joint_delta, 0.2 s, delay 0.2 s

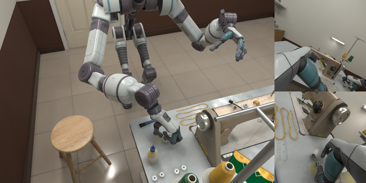R joints 91 25 -42 80 44 -69 -10, 956 -114 21, 19 -14 -97, 76 64 5, 19, tips 24 31 133, 25 85 135, 8 54 93. L joints 45 39 20 132 59 -67 65, 675 320 245, 45 -76 -46, -89 -44 -15, 119, tips 21 13 152, 30 -130 154, 6 -130 154. Torso joints 285. Camera 1367 -374 847, -66 20 -72, 29 96 0

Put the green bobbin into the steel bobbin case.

R491502499505496505503501t500500500i500500500m500500500
